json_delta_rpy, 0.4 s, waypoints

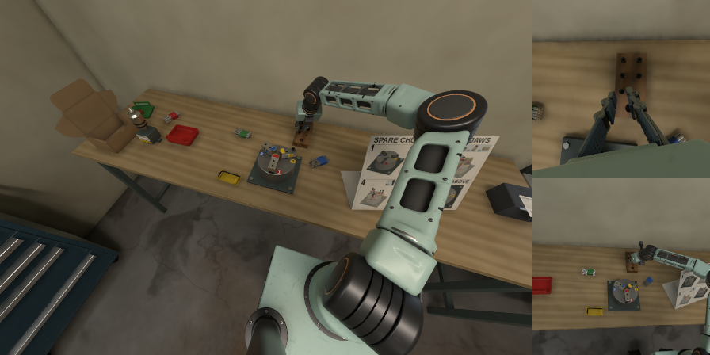R 688 201 925, 41 12 -91, 30 -95 1, 23. Base. Camera -13 156 1516, 52 17 -84, 31 -95 0

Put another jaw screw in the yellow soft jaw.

{"arm": {"position": {"x": 13.8, "y": 5.1, "z": -31.4}, "rotation": {"roll": -0.4, "pitch": -0.1, "yaw": -0.5}}, "base": {"forward": 0.0, "left": 0.1, "turn_left": 0.0}}
